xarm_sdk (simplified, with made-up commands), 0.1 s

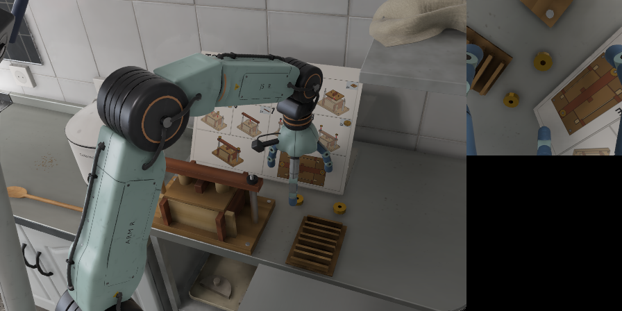R 475 -51 87, 2 1 -100, 89 45 2, 137, tips 0 -77 149, 66 38 148, -67 39 148. Base. Camera -167 -479 774, 56 54 -63, 64 -76 -9
arm.set_servo_cartesian([475.3, -50.9, 87.3, 179.0, 0.0, 116.6])
arm.set_gripper_position(821)
arm.move_thumb(0.0, -77.0, 148.8)
arm.move_index(66.1, 37.8, 147.6)
arm.move_middle(-66.5, 38.5, 147.8)
base.move(0.0, 0.0, 0.0)

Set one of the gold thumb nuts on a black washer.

arm.set_gripper_position(847)
arm.move_thumb(0.0, -81.6, 146.6)
arm.move_index(70.7, 41.3, 147.0)
arm.move_middle(-71.0, 41.1, 147.3)
base.move(-0.1, 0.2, 0.0)
